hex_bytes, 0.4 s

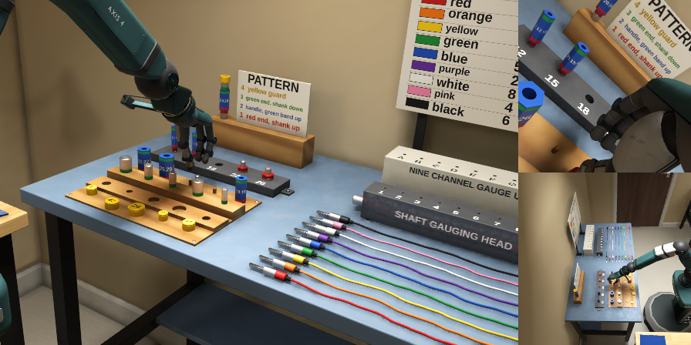R -107 436 1116, 6 100 7, 53 -9 84, 21, tips 15 29 124, 23 65 125, 7 65 125. Base. Camera 505, 2 38 92, 100 -5 0

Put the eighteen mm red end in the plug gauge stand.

7B178988B7EA80282AC80800800800800800800800800800800800800
